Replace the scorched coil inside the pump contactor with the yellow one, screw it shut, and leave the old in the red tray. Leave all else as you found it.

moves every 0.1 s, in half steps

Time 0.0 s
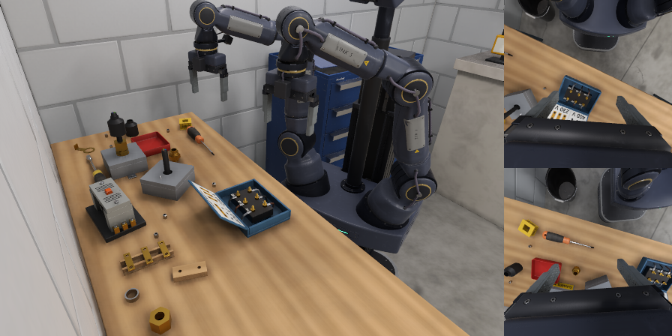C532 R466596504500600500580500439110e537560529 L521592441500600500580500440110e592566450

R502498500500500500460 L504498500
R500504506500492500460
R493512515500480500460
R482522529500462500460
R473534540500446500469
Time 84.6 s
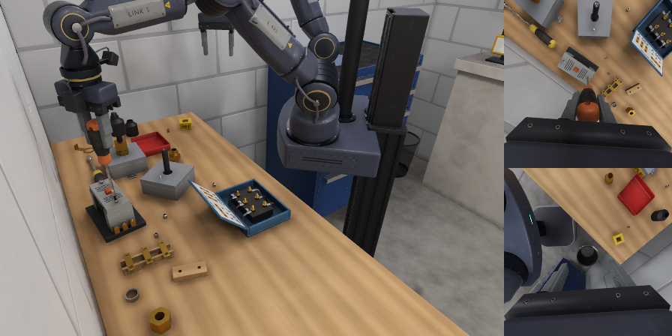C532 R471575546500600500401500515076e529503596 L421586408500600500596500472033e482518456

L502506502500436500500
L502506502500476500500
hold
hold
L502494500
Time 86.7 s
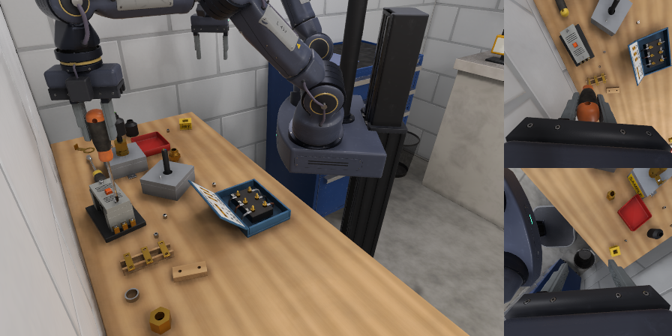C532 R466575531500600500400500504076e519503588 L431574389500600500599500512033e487517444

B505514563
B505515568
B506516574
B506517577
B506517577
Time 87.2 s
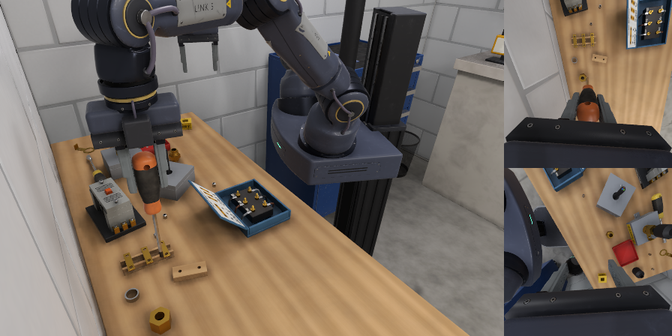C532 R461575496500600500403500478076e497503565 L466574350500600500593500537033e505517418

B505517578
B505517577
B505516574
B506515569
B505513561
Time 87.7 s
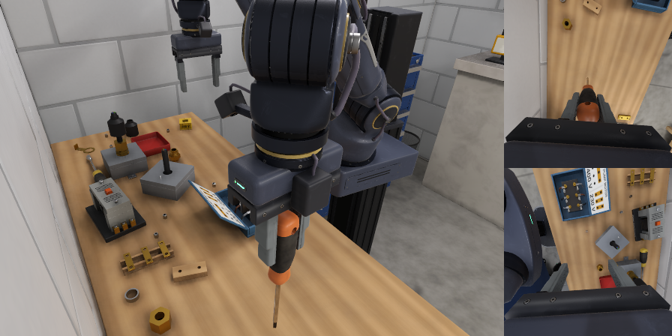C532 R467575459500600500413500451076e482503535 L512575319500600500579500562033e530517396

B504512554
B503510546
B503508536
B502505525
B501503513
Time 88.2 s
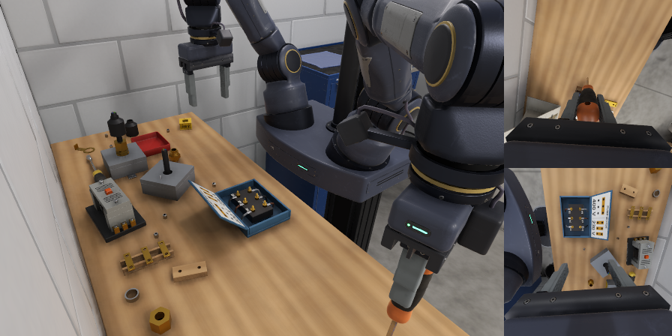C532 R475575439500600500421500438076e477503517 L541575308500600500568500573033e547517387

hold
hold
hold
hold
R478510494
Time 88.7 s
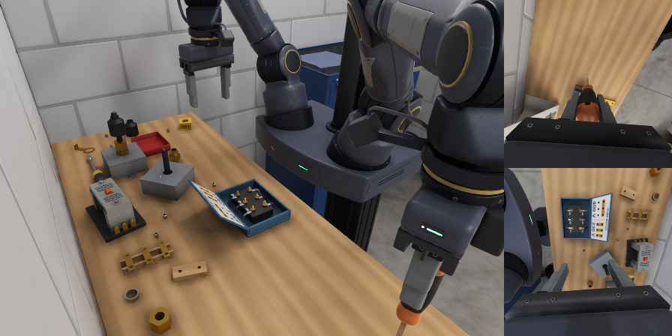C532 R475575439500600500422500438076e477503516 L542574308500600500567500574033e548517387

R455522487
R431532481
R418538476
R410542473
R410544471e453546460
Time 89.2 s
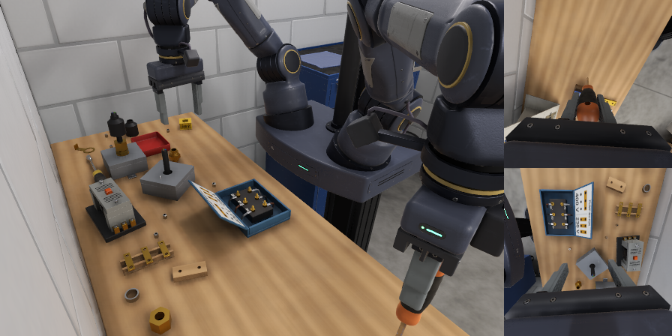C532 R456584432501600500422501438076e469510508 L542574308500600500567500574033e548517387

R410542471
R410542473
R410542473
R410542471498498502500
R412542471
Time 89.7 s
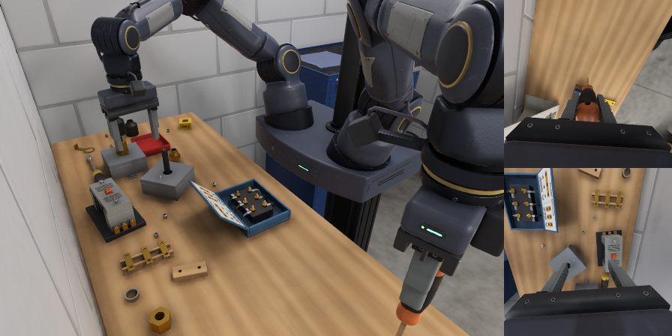C532 R431596424501600500422501437076e458524496 L542574308500600500567500574033e548517387

R414546473e468574447
R426558476
R439570481
R467564489
R486552497
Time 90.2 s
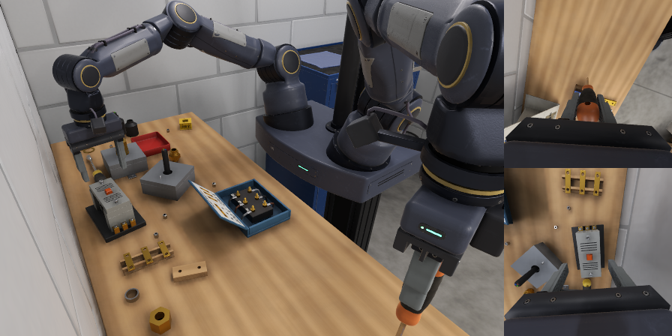C532 R413612418501600500422500437076e452541485 L542574308500600500567500574033e548517387

R496526502
hold
hold
R502498502500500500500
hold
R502500502
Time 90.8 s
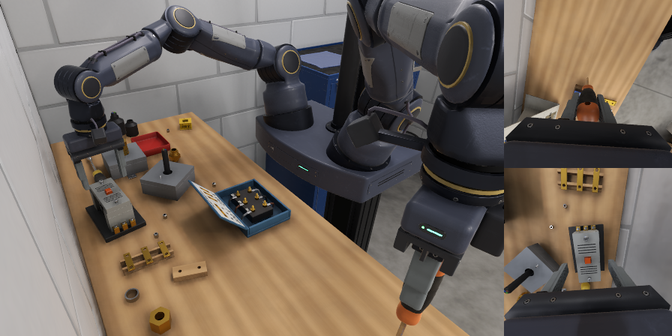C532 R413616418500600500422500437076e452543485 L542574308500600500567500574033e548517387

R500514504
R500528506
R499538508
R500540506
R500532504
